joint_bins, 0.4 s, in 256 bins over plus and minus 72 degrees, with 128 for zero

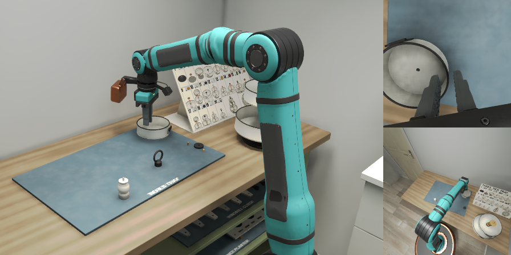R joints -41 10 101 0 69 -34, 576 442 838, 0 -1 -100, -96 26 0, 20. Camera -835 310 1497, 90 -2 -43, 0 -100 4

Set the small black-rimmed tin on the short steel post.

128 128 130 128 126 128 47
